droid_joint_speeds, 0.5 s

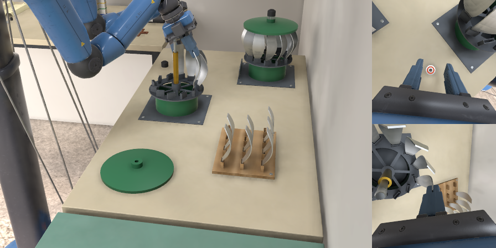R joints -45 16 107 -23 -104 134, 487 67 223, 47 -7 -88, 87 -13 48, 1. L joints 32 5 98 31 -103 95, 461 325 102, 25 -44 -86, -87 -50 1, 46. Torso joints 803. Base. Camera 424 -1307 750, 2 87 -50, 100 -3 -1

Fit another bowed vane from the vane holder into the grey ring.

[0.00, -0.03, -0.06, 0.01, 0.08, 0.03, 1.00, 0.00, 0.00, 0.00, 0.00, 0.00, 0.00, 0.51, 0.000, 0.000, 0.000, 0.000]
